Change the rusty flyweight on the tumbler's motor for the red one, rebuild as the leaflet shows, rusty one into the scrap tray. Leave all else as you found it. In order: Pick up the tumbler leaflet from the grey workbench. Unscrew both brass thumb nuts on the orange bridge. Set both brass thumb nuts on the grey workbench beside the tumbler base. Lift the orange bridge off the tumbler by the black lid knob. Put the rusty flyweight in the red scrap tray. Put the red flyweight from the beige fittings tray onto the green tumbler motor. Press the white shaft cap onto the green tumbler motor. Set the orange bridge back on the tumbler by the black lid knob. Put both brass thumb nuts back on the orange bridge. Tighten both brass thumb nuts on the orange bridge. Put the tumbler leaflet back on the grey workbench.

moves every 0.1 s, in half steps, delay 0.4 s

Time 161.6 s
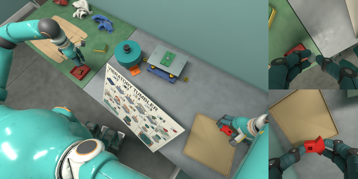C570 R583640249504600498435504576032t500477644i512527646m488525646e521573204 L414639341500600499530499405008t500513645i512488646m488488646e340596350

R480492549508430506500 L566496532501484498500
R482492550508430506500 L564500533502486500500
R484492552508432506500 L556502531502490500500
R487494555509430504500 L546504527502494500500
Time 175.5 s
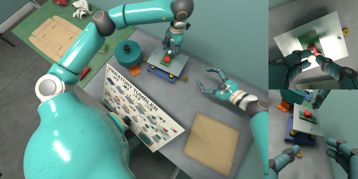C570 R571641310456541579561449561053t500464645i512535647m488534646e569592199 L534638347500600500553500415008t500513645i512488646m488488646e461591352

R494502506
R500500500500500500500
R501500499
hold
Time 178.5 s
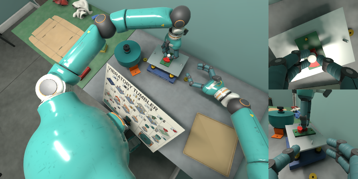C570 R563643318453526585584483552053t500464645i512535647m488534646e569599203 L534646347500600500553500415012t500515645i512486646m488487646e460595353

L487498524
L491506514m500499500
L497510506
L500514500
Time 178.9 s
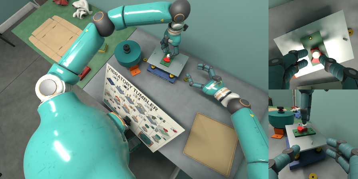C570 R563643318453526585584483552053t500464645i512535647m488534646e569599203 L533641350500600500553500415022t500520646i512481646m488481646e459593354

L500516500
L500516500
L499520501
L499528501t500502501
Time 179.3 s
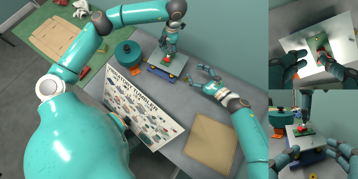C570 R563643318453526585584483552053t500464645i512535647m488534646e569599203 L531643353500600500553500415023t500521645i512480647m488480646e457594355

L499532504
L497532506t500505502
L497528506t500506503
L497518506
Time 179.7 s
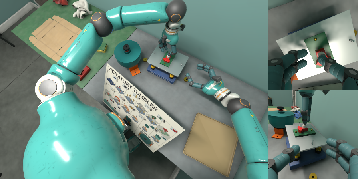C570 R563643318453526585584483551053t500464645i512535647m488534646e569599203 L531644352501600500553499415021t500518644i512480647m488480647e457595356

L497508506t500507504
L499496504t500507504
L499488501
L500480500t500505502
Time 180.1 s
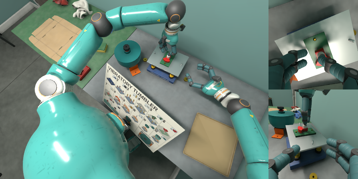C570 R563643318453526585584483552053t500464645i512535647m488534646e569599203 L531644352502600499553498415021t500518643i512480647m488480647e457595356

L500476500t500499499
L500484500t500497498
Lt500496498
hold
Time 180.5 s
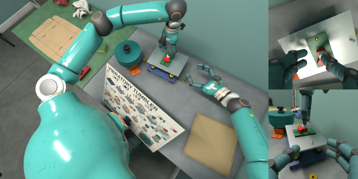C570 R563643319453526585584483552053t500464645i512535647m488534646e569599203 L531643353500600499553500415027t500525647i512480647m488480647e457594356

Lt500499500
L500498500t500504500i500495500m500495500
L500482500t500513500i500487500m500487500
L497462500500502500500t500520500i500479500m500480500
L483438503500508497500t500518500i500482500m500482500
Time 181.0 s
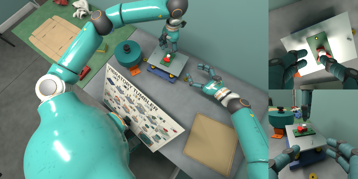C570 R563643318453526585584483552053t500464645i512535647m488534646e569599203 L531640353500600500553500415024t500521645i512480647m488480647e457593355

L462422506500514494500i500488500
L432424510502520493500
L408436514502524493500
L392452518502524493500
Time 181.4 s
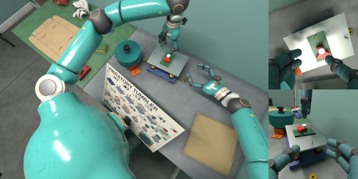C570 R563643318453526585584483552053t500464645i512535647m488534646e569599203 L531634353500600500552500415054t500536646i512465647m488465647e457590355

L385466519502524493500
L384480518502526493500
L382490516502528493500e370492515
L381508518502528493500
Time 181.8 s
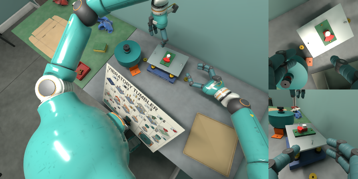C570 R563643318453526585584483552053t500464645i512535647m488534646e569599203 L515619355506600501538498408069t500544646i512457647m488458647e444584361

L391528516502526493500
L422548511502520493500
L455558508501514496500
L482552504501508499500
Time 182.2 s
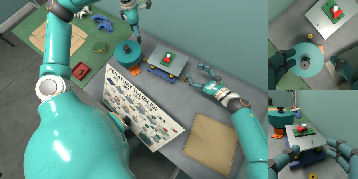C570 R563643318453526585584483552053t500464645i512535647m488534646e569599203 L490615359513599501519499402069t500544646i512457647m488458647e417583366

L496538501500504500500
L500522500
hold
hold
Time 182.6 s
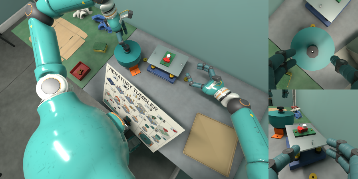C570 R563643318453526585584483552053t500464645i512535647m488534646e569599203 L475625361517598501506500400069t500544646i512457647m488458647e393584364

hold
L501514501t500495500i500505500m500505500
L504530501
L504538501t500495500i500505500m500505500
L501538501500502500500t500495500i500505500m500505500
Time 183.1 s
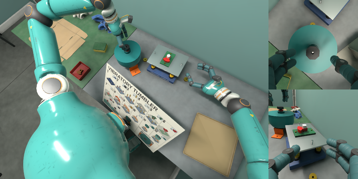C570 R563643318453526585584483552053t500464645i512535647m488534646e569599203 L475629361518598501505500400069t500544646i512457647m488458647e391585364

L500534500t500495500i500505500m500505500
L500526500t500495500i500505500m500505500
L500514500t500495500i500505500m500505500
Lt500495500i500505500m500505500
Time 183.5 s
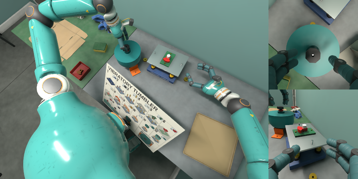C570 R563643318453526585584483552053t500464645i512535647m488534646e569599203 L475634361517598501505500400061t500539646i512462647m488462647e391587365

Lt500495500i500505500m500505500
Lt500495500i500506500m500505500
Lt500495500i500506500m500505500
Lt500495500i500506500m500505500
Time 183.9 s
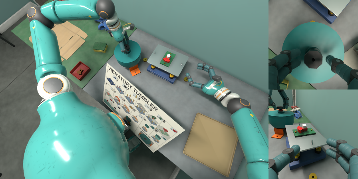C570 R563643318453526585584483552053t500464645i512535647m488534646e569599203 L475639361517598501504500400049t500534646i512467647m488467647e391588365

Lt500495500i500506500m500505500
Lt500495500i500506500m500505500
Lt500500499i500501500m500502500
Lt500482493i500513495m500513495
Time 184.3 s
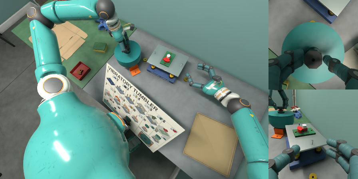C570 R563643318453526585584483552053t500464645i512535647m488534646e569599203 L475639361518598501504500400037t500527646i512474647m488473647e391588365

Lt500466483i500526489m500525490
Lt500456472i500535482m500534483
Lt500458473i500534483
Li500535483m500534484
Lt500459475
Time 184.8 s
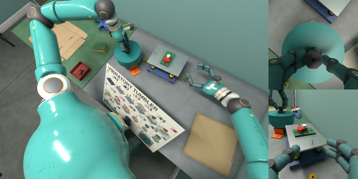C570 R563643318453526585584483552053t500464645i512535647m488534646e569599203 L475640361517598501504500400028t500523645i512479646m488478646e391588365

hold
L501488501
L501472501
L500448500
L499428499
L499412499
L500408500e521476499
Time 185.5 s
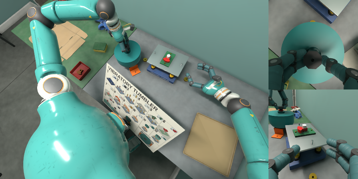C570 R563643318453526585584483552053t500464645i512535647m488534646e569599203 L475639362517599501504500400026t500521644i512479646m488478646e391588365

L504410499500498500500e525478500
L510412496500496500500e535478502
L524418493501494501500e551478504
L544426488500488500500
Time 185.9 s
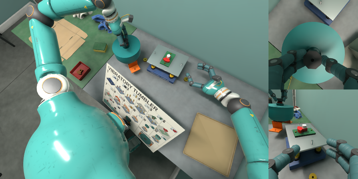C570 R563643318453526585584483552053t500464645i512535647m488534646e569599203 L475626362518598501504500400026t500521644i512479646m488478646e392585365

L561448483500484500500
L575466480500480500500
L581482480500478500500e578478491
L582490479501478499500e572474486
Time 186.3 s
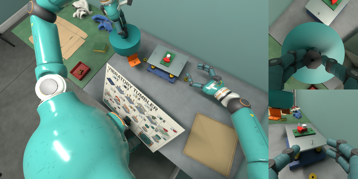C570 R563643319453526585584483552053t500464645i512535647m488534646e569599203 L478608361517598501507500400026t500521644i512479646m488478646e400580365

L582494479501478499500e574484484
L582494479501478499500e578486480
L582498479500478500500e575484474
L582494479501478499500e571476467
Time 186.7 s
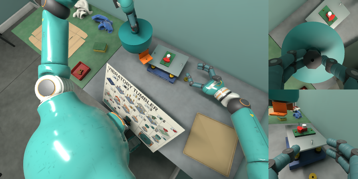C570 R563643319453526585584483552053t500464645i512535647m488534646e569599203 L493600357516599503520499402026t500521644i512479646m488478646e418577365

L582494479501478499500e574478462
L582494479501478499500e576484458
L574502482501480499500e570494460
L558514485500484497500e550502471
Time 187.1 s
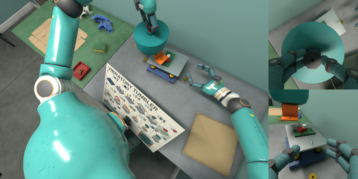C570 R563643319453526585584483552053t500464645i512535647m488534646e569599203 L511600353515599506537500407026t500521644i512479646m488478646e435573360

L537522489499488499500e531508484
L517522495e510510496
L503516497
L497508500
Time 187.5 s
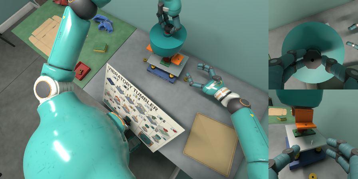C570 R563643318453526585584483552053t500464645i512535647m488534646e569599203 L529601349514599509551500414026t500521644i512479646m488478646e451570352

hold
hold
Lt500460476i500536482m500535483
hold
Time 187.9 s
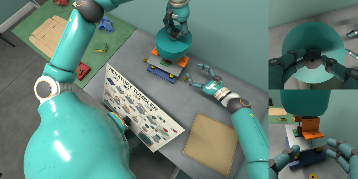C570 R563643318453526585584483552053t500464645i512535647m488534646e569599203 L534606348514599509556500417026t500521644i512479646m488478646e455572350

hold
L499494499
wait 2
L496500499
L493504498
L493506498
hold
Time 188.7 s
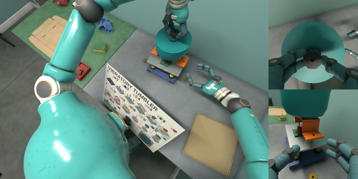C570 R563643318453526585584483552053t500464645i512535647m488534646e569599203 L534607348514599509556500417026t500521644i512479646m488478646e455572350

L499500499
L500502500
L500506500
L499506499
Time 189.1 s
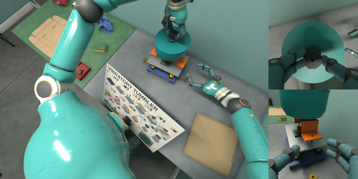C570 R563643319453526585584483552053t500464645i512535647m488534646e569599203 L533608348514599509555500417026t500521644i512479646m488478646e454573351

L499506499
L499504499
hold
hold
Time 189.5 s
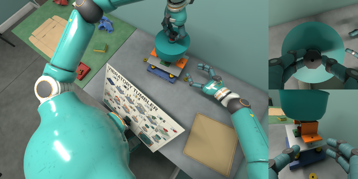C570 R563643318453526585584483552053t500464645i512535647m488534646e569599203 L533610348514599509556500417026t500521644i512479646m488478646e454574352

hold
L499500499
L500504500
L500508500
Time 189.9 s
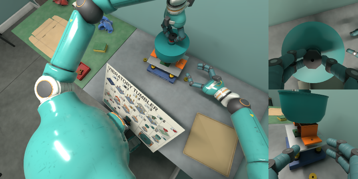C570 R563643319453526585584483552053t500464645i512535647m488534646e569599203 L533612348514599509556500417026t500521644i512479646m488478646e453574352

L499508499
L499506499
L499502499
hold
hold
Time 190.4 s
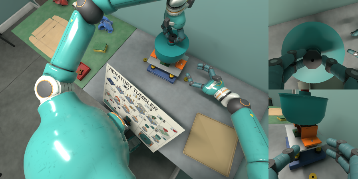C570 R563643319453526585584483552053t500464645i512535647m488534646e569599203 L533613348514599509556500417026t500521644i512479646m488478646e453575353

hold
Re498488507
Re497476511
Re495468515
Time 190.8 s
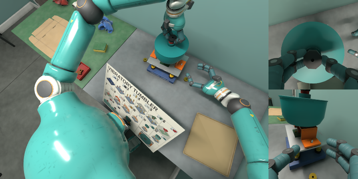C570 R563643318453526585584483552053t500464645i512535647m488534646e569599203 L533614347514599509556500417026t500521644i512479646m488478646e453576353

Re495472515
Re494470517
Re494472520
hold
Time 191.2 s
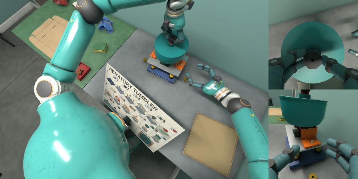C570 R563643318453526585584483551053t500464645i512535647m488534646e569597205 L533614347514599509556500417026t500522644i512479646m488478646e453575353

hold
hold
R501512496497500497500 L499502501t500472487i500525489m500524490
R504524493492502494500 L499500501t500493498i500506498m500506498
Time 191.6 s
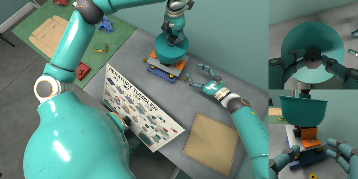C570 R563643318453526585584483552053t500464645i512535647m488534646e568591208 L533614347514599509556500417026t500522644i512479646m488479646e453575353

R510538485486502488500 Lt500501500i500499500m500499500
R515548478479502481500 L497496500t500501500i500498500m500497500
R519560473474502475500e491468514 L497482500t500502499i500497500m500497500
R519566473468502473500 L496462501501500499500t500504499i500494500m500494500
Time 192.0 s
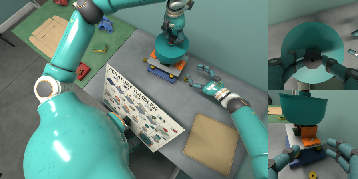C570 R563645318454528584584483552053t500464645i512535647m488534646e568590209 L533614348514599509556500417026t500522644i512479646m488478646e453576353

R513564485469502474500 L486440503502508493500t500511500i500487500m500489500
R504560499474502478500 L469432508503518486500t500509501i500490500
R497544511483502486500 L443468516507528479500
R493528518490502493500 L420514521509534475500
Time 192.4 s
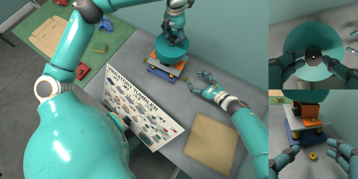C570 R567656313461547579582480553053t500464645i512535647m488534646e567587210 L533612348514599509556500417034t500526645i512476647m488475646e453575352

R491522517494500497500 L410552525509534475500
R491516517 L412572524509532475500
R497510511 L416588520510530476500
R497504506 L422594517512528478500
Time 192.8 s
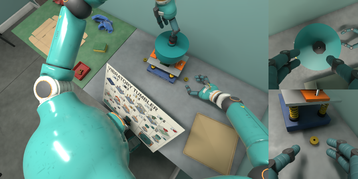C570 R568668313469564570580478556053t500464645i512535647m488534646e564583218 L524603350528596510542498409053t500535645i512465647m488466646e443571356

L428600520513526479500
L433602520513524479500
L442606517513524479500
L449610519513522479500
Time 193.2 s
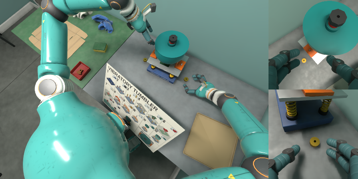C570 R567671316470566569580478556053t500464645i512535647m488534646e564585222 L506618355548587509520500402053t500536645i512465647m488465646e412582366

L460612519514520480500
L474614517514518480500
L494604514513516482500
L513586510512514486500e522538517
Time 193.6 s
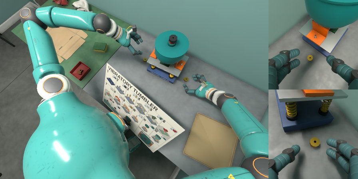C570 R566671316470565569580478556053t500464645i512535647m488534646e564585222 L493641359562578508502509400053t500536645i512465647m488465646e385586363

L524560507507508490500
L530536505504504496500
L520520503
hold
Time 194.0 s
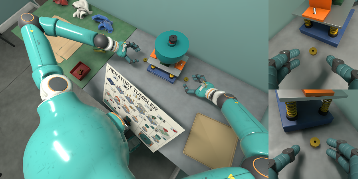C570 R566671316470566569580478556053t500464645i512535647m488534646e564585222 L489664363573568507491520402053t500536645i512465647m488465646e378591361

L501500501
hold
hold
hold
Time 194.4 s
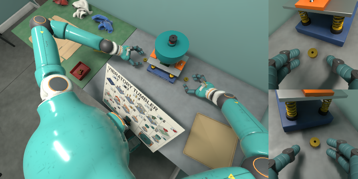C570 R566671316470566569580478556053t500464645i512535647m488534646e564585222 L493671363575566507489522403053t500536645i512465647m488465646e383597364

R498508513500500497500t500505500i500495499m500495500 L513508502t500495500i500505500m500505500
R495518524t500512500i500488499m500488500 L523518503500500497500t500488500i500512500m500512500
R494522531t500512500i500488500 L528524503t500488500i500512500
R492522530t500512500i500489500m500489500 L527524505t500488500i500512500m500512500
R493518524t500510500i500489500m500489500 L524518502t500490500i500511500m500511500
R493516518t500503499i500498500m500498500 L518514502t500497499i500503499m500502500
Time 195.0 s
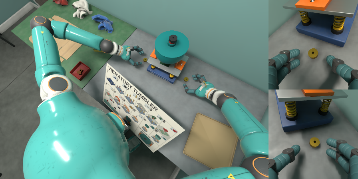C570 R566672317470566569580477556051t500465645i512534647m488533646e563585223 L494672364575566507489523403052t500535645i512466647m488466646e385599364

R496510510t500507498i500495499m500495499 L510508502t500493498i500505498m500504499
Rt500510496i500494497m500493497 Lt500491497i500506498m500506498
R500502500m500491497 L501502499m500507498
Rt500505499i500498500m500493498 Li500505499m500509498
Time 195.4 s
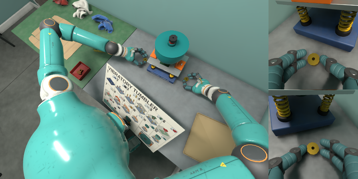C570 R565676323470566569579477556023t500480646i512520646m488520646e562590229 L500677364576565507489523403022t500520646i512480647m488480646e389605366

Ri500500501m500492498 Lt500494498m500510497
Lt500493498i500503499m500511497
Rt500506498i500499499m500491497
R500498500t500507498i500498499m500490497 L500498500m500512497
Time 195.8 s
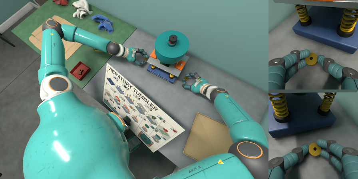C570 R564677324470566569579477556016t500484644i512514644m488520646e562591230 L501678364576565507489523403015t500516644i512487645m488480646e391606367

R500484500i500498499m500489497 L500482500500502500500t500493497i500501500m500512496
R500464500i500498500 L500462500500504500500t500492497i500501500
R494438500500496500500t500508497i500498500m500488497 L501438496500508500500
R489420500500490500500i500498500 L502424493500514500500
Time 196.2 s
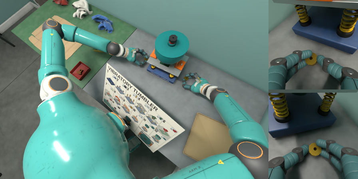C570 R564677324470566569579477556016t500484645i512513644m488520646e562591230 L501678364576565507489523403013t500515645i512490644m488480647e391606367

R487418501500488500500t500509497 L502420490500520500500
R486424500500488500500m500487496 L503424489500522500500
R489436500500490500500i500499500 L504434490500518500500
R492448500500492500500 L503448492499514501500
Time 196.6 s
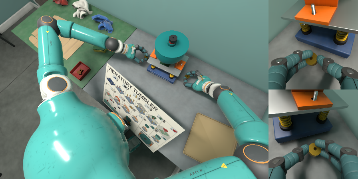C570 R563668324469566569578477558014t500484645i512511644m488520647e561585229 L502668364576565504485523404012t500515645i512491644m488481647e390600366

R494468500500494500500 L502468493499510501500
L501488496
hold
L500500500
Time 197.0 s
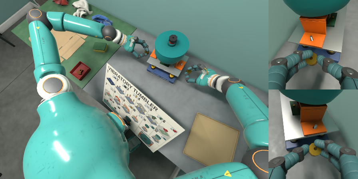C570 R560652324464566566573477564013t500485645i512510644m488520647e558574228 L502653362576565493472523407012t500515645i512491644m488481647e388590364

hold
R494494508 L509494497
R484486521 L523486495
R475482532 L534482492i500501500m500513496
R473484535 L540484492
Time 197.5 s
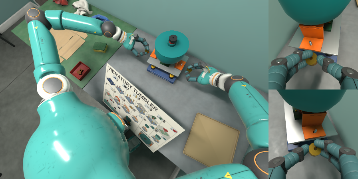C570 R560650324462566565572477565013t500485645i512509644m488520647e557571228 L502650361575565491469522408012t500515645i512491644m488481647e387589364

R475488535 L538490494
R480496534 L535494496501500499500e537498506
R487500524 L524500496
R494504508 L510502499
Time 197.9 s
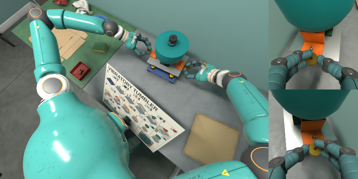C570 R557647328462566565572477565013t500485645i512509644m488520647e555570230 L507647360575565491469522408012t500515645i512491644m488481647e391589365

R500504500 L500504500
R499508499 L500508500
R500508500 L500510500
R500510500 L500510500
